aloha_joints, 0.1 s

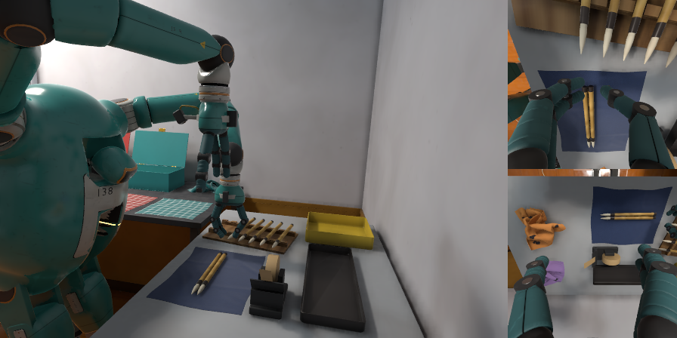R joints 121 63 -95 98 116 -85 -34, 463 -164 292, 0 0 -100, 0 100 0, 126, tips 0 -75 146, 12 74 147, -12 74 147. L joints 105 50 -107 105 -84 59 66, 437 123 68, 1 0 -100, 99 -12 1, 22, tips 0 20 146, 12 -19 147, -12 -19 147. Torso joints 477. Base. Camera 640 -789 420, -15 98 -17, 99 15 5
[1.833, 0.872, -1.865, 1.832, -1.472, 1.025, 1.144, 0.18, 0.000, 0.020, 0.146, 0.012, -0.019, 0.147, -0.012, -0.019, 0.147, 2.113, 1.092, -1.653, 1.702, 2.025, -1.475, -0.594, 1.00, 0.000, -0.075, 0.146, 0.012, 0.074, 0.147, -0.012, 0.074, 0.147, 0.477, 0.000, 0.000, 0.000]

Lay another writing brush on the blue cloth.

[1.814, 0.986, -1.876, 1.864, -1.480, 1.024, 1.031, 0.18, 0.000, 0.020, 0.146, 0.012, -0.019, 0.147, -0.012, -0.020, 0.147, 2.114, 1.092, -1.653, 1.703, 2.025, -1.476, -0.593, 1.00, 0.000, -0.075, 0.146, 0.012, 0.074, 0.147, -0.012, 0.074, 0.147, 0.477, 0.000, 0.000, 0.000]
